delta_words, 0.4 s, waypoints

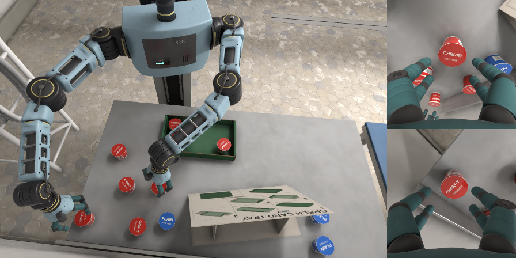R -419 848 118, 11 98 -14, 77 0 63, 65, tips 19 -41 131, 19 41 131, -19 41 131, -19 -41 131. L -137 850 236, -20 97 -16, 63 0 -78, 67, tips 19 42 131, 19 -41 131, -19 -42 131, -19 41 131. Base. Camera 1799, 0 87 49, 100 -1 0

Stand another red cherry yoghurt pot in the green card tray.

R right 6 down 49 away 2 close 8t500504500i500495500m500495500r500505500 L right 3 down 51 close 9t500497500i500503500m500503500r500497500 B500500500
